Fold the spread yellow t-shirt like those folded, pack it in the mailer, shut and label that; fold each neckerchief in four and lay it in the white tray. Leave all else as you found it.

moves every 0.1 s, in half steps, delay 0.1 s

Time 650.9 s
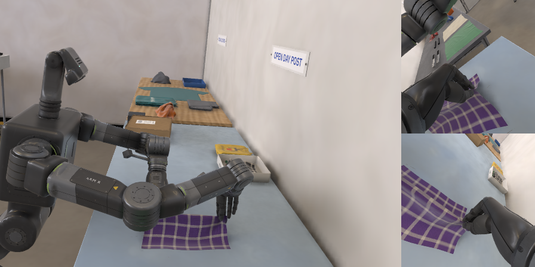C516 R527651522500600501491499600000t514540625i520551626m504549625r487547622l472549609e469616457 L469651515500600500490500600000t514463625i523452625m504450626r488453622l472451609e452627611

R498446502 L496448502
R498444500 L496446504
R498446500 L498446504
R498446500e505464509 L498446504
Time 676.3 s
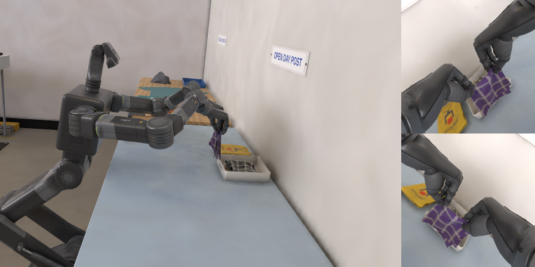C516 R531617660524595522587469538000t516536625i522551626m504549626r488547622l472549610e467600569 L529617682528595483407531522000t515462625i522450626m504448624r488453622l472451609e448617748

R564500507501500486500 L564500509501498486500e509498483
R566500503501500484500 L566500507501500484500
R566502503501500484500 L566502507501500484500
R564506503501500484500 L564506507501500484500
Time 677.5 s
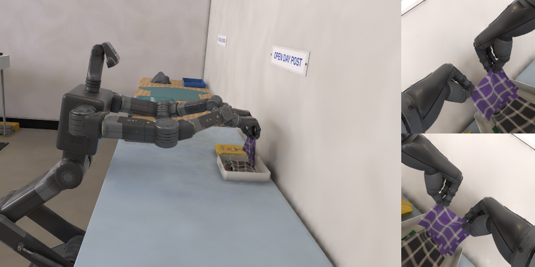C516 R571622664550583525574444537000t516536625i522551626m504549626r488547622l472549610e471606590 L569622686554583485420556522000t515462625i522450625m504448624r488453622l472451609e455618732

R548522502501500486500 L546520503501500486500
R532514500501502488500 L532514504501498488500
R514506499 L514504503
hold
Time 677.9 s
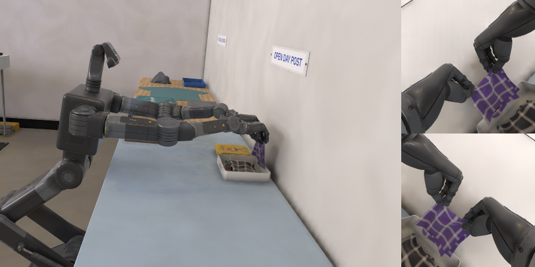C516 R582627666557578526569437537000t516536625i522551626m504549626r488547622l472549610e471608602 L579627687561578485426563523000t515462625i522450625m504448624r488453622l472451609e458617723

L496496500
hold
hold
R494498496
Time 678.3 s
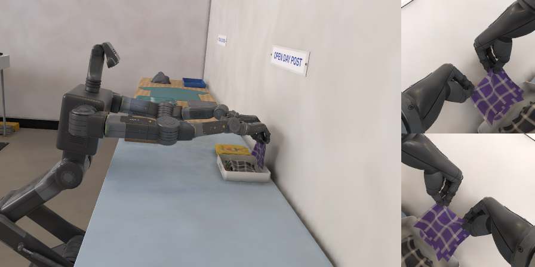C516 R582627666558577526568436537000t516536625i522551626m504549626r488547622l472549610e470608604 L580627688562577486426564522000t515462625i522450625m504448624r488453622l472451609e458617723

hold
hold
hold
hold
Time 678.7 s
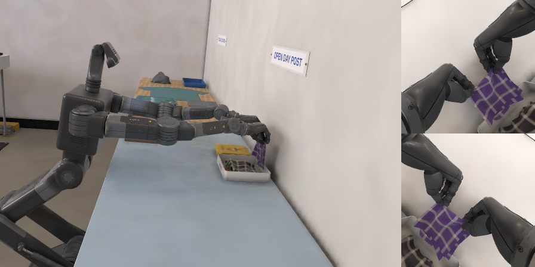C516 R582627666558577526568436537000t516536625i522551626m504549626r488547622l472549610e470608604 L580627688562577486426564522000t515462625i522450625m504448624r488453622l472451609e458617722

hold
hold
hold
hold
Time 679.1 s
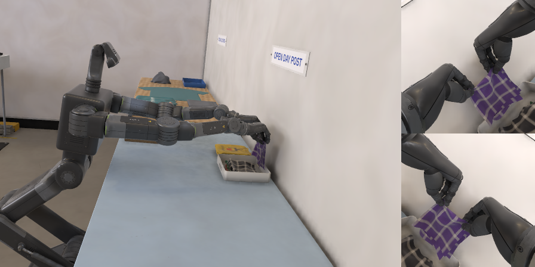C516 R582627666558577526568436537000t516536625i522551626m504549626r488547622l472549610e470608604 L580627688562577486426564522000t515462625i522450625m504448624r488453622l472451609e458617722

hold
hold
hold
hold
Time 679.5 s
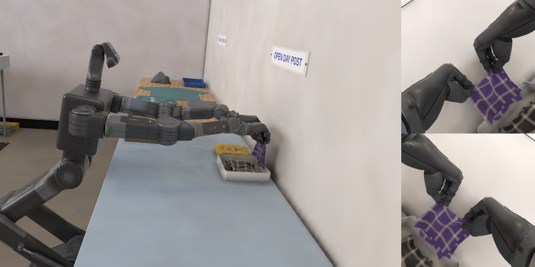C516 R582627666558577526568436537000t516536625i522551626m504549626r488547622l472549610e470608604 L580627688562577486426564522000t515462625i522450625m504448624r488453622l472451609e458617722

R492506495 L494506498
R490516495500500502500 L492516497500500502500
R486528493 L488528497
R482532495500500504500 L484532497502500504500
R478534494500500506500 L480534497502500506500
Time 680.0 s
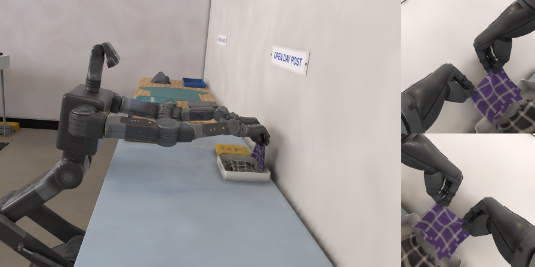C516 R582630665558578526568437537000t516536625i522551626m504549626r488547622l472549610e470609603 L579630687562578486426563522000t515462625i522450625m504448624r488453622l472451609e458619723

R476532494499500510500 L478532498499500510500
R472532496499500512500 L474530500497500512500
R470528496499500514500 L472530500499500514500
R468528496499500516500 L470526498499500514500
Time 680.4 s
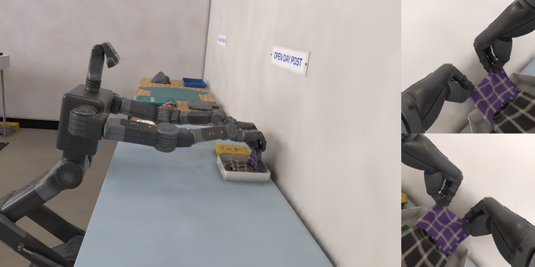C516 R578637665553581525572441537000t516536625i522551626m504549626r488547622l472549610e471613598 L576637687557581485422559522000t515462625i522450625m504448624r488453622l472451609e456623725

R468528496499500516500e499502480 L470528498499500516500
R468528496499500516500 L468528498499500518500e495502516
R468524496499500518500 L468526498499502518500
R466524496499500520500 L468524498499502518500
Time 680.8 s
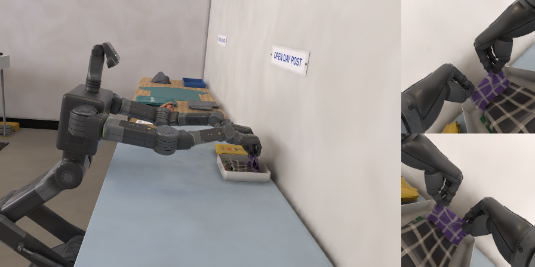C516 R572643664544586524578449538000t516536625i522551626m504549626r488547622l472549610e471614594 L570644686548586484416550521000t515462625i522450625m504448624r488453622l472451609e455626728

R466524496499500518500 L468524498499500518500
R468524496499500518500 L468524498499500518500
R468524494499500518500 L468524498501500520500
R468524496499498520500 L470524498499500520500
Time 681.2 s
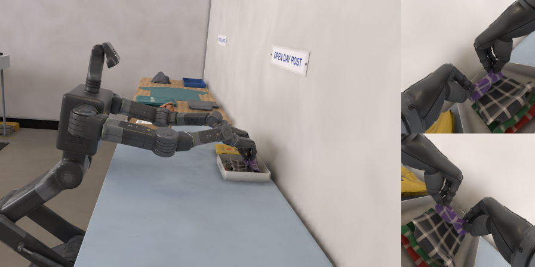C516 R566649664533591523583460538000t516536625i522551626m504549626r488547622l472549610e470615591 L564649686538591483411540521000t515462625i522450625m504448624r488453622l472451609e453627731

R468524496499498520500 L470524498499500520500
R468524496499500520500 L468526500499500520500
R470524496497500518500 L470524498499500518500
R474518496497500514500 L474518498499500514500
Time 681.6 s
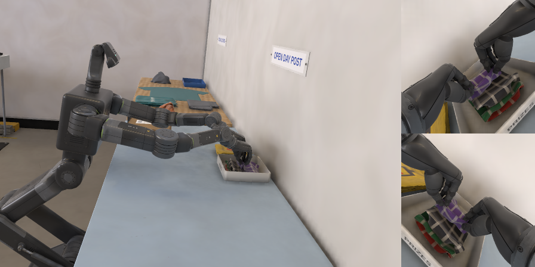C516 R560655663521595523588471539000t516536625i522551626m504549626r488547622l472549610e470616589 L558655685525595482406528521000t515462625i522450626m504448624r488453622l472451609e453628732

R480512497499500510500 L482512499499500510500
R488504497500500506500 L488506501
hold
L496498500502502502500
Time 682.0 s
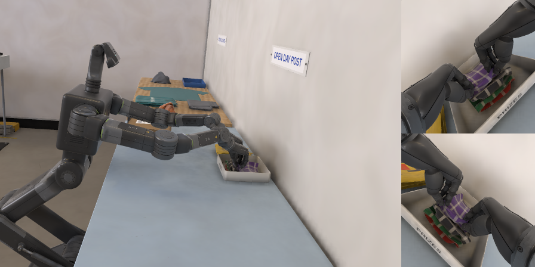C516 R556658663514597521590479539000t516536625i522551626m504549626r488547622l472549610e470617588 L554658685518597481405522520000t515461625i522450626m504448624r488453622l472451609e452629733

R498496498
L498496500500500500500
Rt501518493i498490496m500495497r500501500l500501500 Lt501485494i498509496m500501499r499499500l500498501
Rt500509497i499498499m500502499r499507500l498506500 Lt501493497i499498500m500497500r499493501l499493501
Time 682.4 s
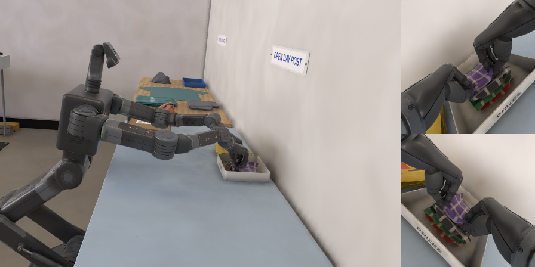C516 R556658663513597521590479539000t516536625i522551626m504549626r488547622l472549610e470617589 L554658685517597481404521521000t515461625i522450626m504448624r488453622l472451609e452628733

Rt499499499i499508500m500510499r500510500l500513500 Lt500504500i499491501m500491501r500490500l500489500
Rt499495499i500510499m501511499r500513500l501513500 Lt500507500i499488500m500491501r500487500l500489500
Rt499492500i500510499m501511500l502507499 Lt500508501i499486500m500493501r500490500
Rt500495500i500505500m500505500r500506500l501504500 Lt500505500i500489499m500497500r500494500l501494500
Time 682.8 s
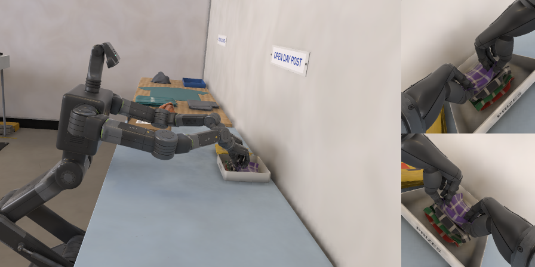C516 R556658662513597521590479539006t515536624i521557625m504557625r487557622l472561610e470617588 L554658685517597481404521520007t515464624i521444627m504440625r487443622l472441609e452628733

Rr500502500 Lt500501500i500497499
Rl500502500
Li500503500
hold
hold
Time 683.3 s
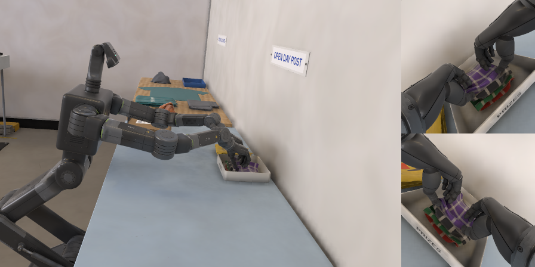C516 R556658662514597521590479539016t515531624i521562625m504562625r487563622l473565609e470617588 L554658685517597481404521521016t515469624i521437626m504438625r487437622l473435609e452628733

hold
R496496500500500504500 L496496500500500504500
R492496499499500510500 L492496499499500510500
R486492499499500518500 L486492499499500518500
R480492497498500524500 L480490497498500524500
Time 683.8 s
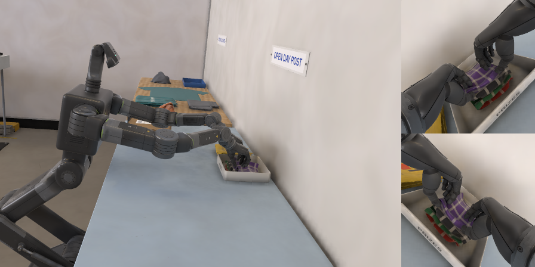C516 R556658662509597521590483539016t515531624i521562625m504562625r487563622l473565609e470617589 L553658685513597481404517520016t515469624i521438626m504438625r487437622l473435609e453628732

R476490498498500524500 L478486496498500524500
R476488496498500522500 L476488498498500522500
R476484498499500518500 L478484498499500516500
R478480498499500512500 L478482496499500512500
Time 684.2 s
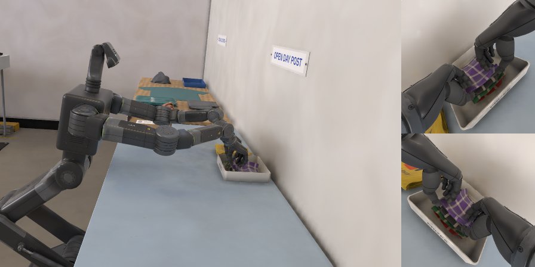C516 R551656662494598519592498539016t515531624i521562625m504562625r487563622l473565609e471614592 L549656684498598479402502520016t515469624i521438626m504438625r487437622l473435609e455624730

R480478499 L482478497
R484474497500500498500 L484474499500500498500
R488472497500500494500 L488472499500500494500
R490470497500500494500e501484484 L490472499500500494500
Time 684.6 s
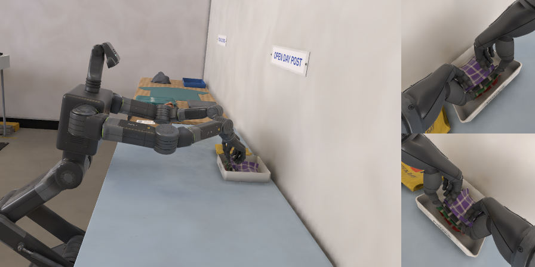C516 R548652662491598519592501539016t515531624i521562625m504562625r487563622l473565609e471612591 L545652684495598479402500520016t515469624i521438626m504438625r487437622l473435609e455622731

R492474499500500496500 L492474499500500496500
R494478498500500496500 L494478500500500496500
R492480493 L492480501502502498500
R485478487498498498500 L484478505504504498500
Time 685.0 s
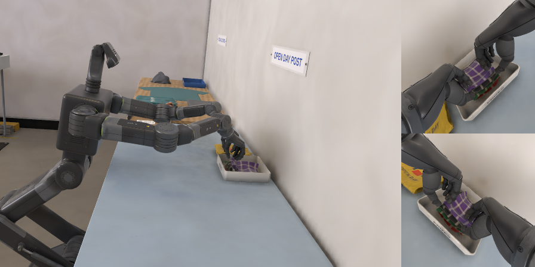C516 R547648661494598519592498539016t515531624i521562625m504562625r487563622l473565609e471610587 L545648684498598479402503520016t515469624i521438626m504438625r487437622l473435609e454622734

R474470478496494500500 L471470512504506498500
R464462469494492500500 L461462517506508500500e488484533
R458454465494490500500 L455456519506508500500
R457452463492490497500 L455452519508510501500
